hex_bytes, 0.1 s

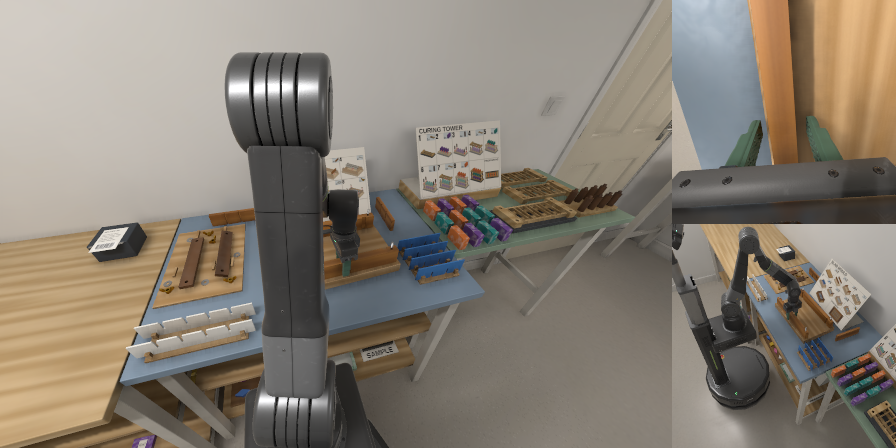R 21 573 515, 0 100 0, -30 0 95, 50. Base. Camera 1491, 0 62 78, 100 0 0

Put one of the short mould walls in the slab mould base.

7F47FD7808008008008C3800800800
